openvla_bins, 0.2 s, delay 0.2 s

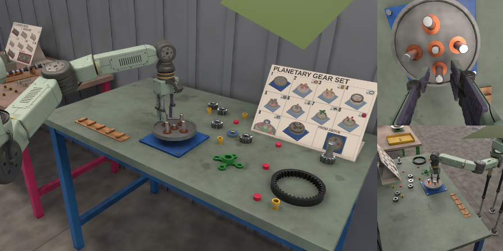R -85 -42 1226, -1 90 44, -73 29 -62, 37. Base. Camera 600, 1 -90 -44

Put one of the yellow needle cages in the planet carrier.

115 134 112 128 128 128 71 128 128 128
